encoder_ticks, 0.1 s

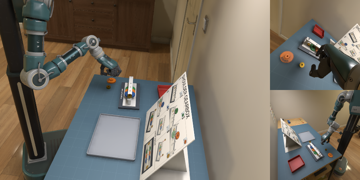R joints -14 21 -21 129 -16 -85 52, 373 -159 92, 0 0 -100, 91 -42 0, 21, tips 17 22 107, 17 72 108, 6 44 74, -10 41 66, -21 39 60. Torso joints 826. Base. Camera 85 -1275 801, 30 77 -57, 94 -32 7
1885,2282,1813,3515,1866,1085,2635,21,17,22,107,17,72,108,6,44,74,-10,41,66,-21,39,60,826,0,0,2048

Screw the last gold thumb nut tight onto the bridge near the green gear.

1866,2287,1779,3464,1855,1167,2648,21,16,22,106,17,72,108,6,44,74,-10,41,66,-21,39,60,826,0,0,2048
